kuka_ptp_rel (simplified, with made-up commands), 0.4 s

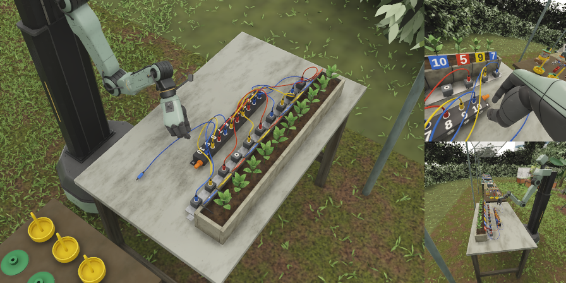R joints -1 17 116 -21 -95 55, 662 -46 927, 30 18 -94, 55 -84 1, 7, tips 20 38 148, 21 75 150, 8 52 90, -13 48 80. Torso joints 592. Base. Camera 1405 -924 2270, -37 52 -77, 81 58 0

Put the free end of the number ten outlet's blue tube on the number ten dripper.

PTP_REL {A1 3.45, A2 3.06, A3 -2.78, A4 -3.19, A5 -5.31, A6 -30.29}
GRIP(7.0)
